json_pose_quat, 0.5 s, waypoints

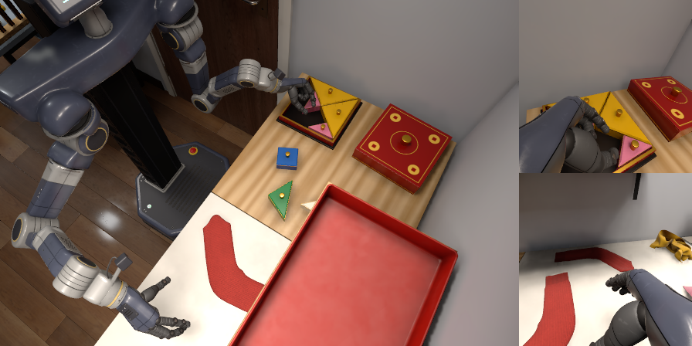R 500 -421 930, 28 50 -82, 87 -50 0, 96, tips 15 -12 123, 21 106 124, 4 106 125, -13 107 122, -28 104 102. L 489 295 882, 70 -15 -70, -20 -98 1, 14, tips 15 -27 124, 15 -67 126, 6 -44 72, -10 -40 66, -22 -39 59. Base. Camera 744 -361 1806, -26 35 -90, 85 53 -4
{"right": {"position": [0.500, -0.421, 0.930], "rotation": [0.151, -0.827, -0.476, -0.259], "gripper": 0.096, "thumb": [0.015, -0.012, 0.123], "index": [0.021, 0.106, 0.124], "middle": [0.004, 0.106, 0.125], "ring": [-0.013, 0.107, 0.122], "little": [-0.028, 0.104, 0.102]}, "left": {"position": [0.489, 0.295, 0.882], "rotation": [0.044, 0.918, -0.090, 0.384], "gripper": 0.014, "thumb": [0.015, -0.027, 0.124], "index": [0.015, -0.067, 0.126], "middle": [0.006, -0.044, 0.072], "ring": [-0.010, -0.040, 0.066], "little": [-0.022, -0.039, 0.059]}, "base": [0.000, 0.000, 0.000]}

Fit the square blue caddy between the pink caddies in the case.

{"right": {"position": [0.500, -0.422, 0.930], "rotation": [0.151, -0.826, -0.476, -0.260]}, "left": {"position": [0.473, 0.136, 0.864], "rotation": [0.038, 0.918, -0.085, 0.386], "middle": [0.006, -0.044, 0.074], "little": [-0.021, -0.039, 0.059]}}
